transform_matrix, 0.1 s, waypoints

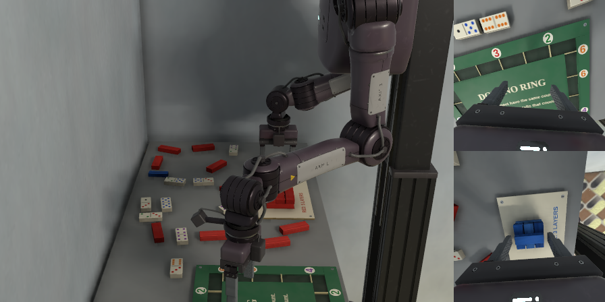R 213 -201 44, 0 0 -100, -100 0 0, 75. L 322 439 76, 0 0 -100, -34 -94 0, 90. Base. Camera 330 1409 813, 2 -91 -41, -100 -2 0
right matrix: 0.003 -1.000 -0.001 0.213 -1.000 -0.003 -0.002 -0.201 0.002 0.001 -1.000 0.044; gripper: 0.075
left matrix: 0.942 -0.336 0.000 0.322 -0.336 -0.942 -0.002 0.439 0.001 0.001 -1.000 0.076; gripper: 0.090
base: 0.000 0.000 0.000

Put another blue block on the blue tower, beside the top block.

right matrix: 0.008 -1.000 0.003 0.214 -1.000 -0.008 -0.003 -0.201 0.003 -0.003 -1.000 0.051
left matrix: 0.941 -0.339 -0.001 0.322 -0.339 -0.941 -0.003 0.439 0.000 0.003 -1.000 0.076
